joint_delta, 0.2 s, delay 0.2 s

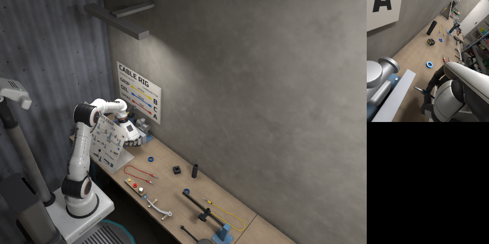R joints -30 28 100 -49 83 114, 554 178 48, 3 14 -99, -8 -99 -14, 0, tips 25 53 154, 27 79 156, 9 64 89, -14 61 79, -31 59 72. Torso joints 528. Base. Camera -222 -851 1439, 58 46 -68, 67 -74 8

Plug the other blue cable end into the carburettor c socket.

R499492515504471502501t503518491i503481488m500500500r499500500l501500501 B500500500
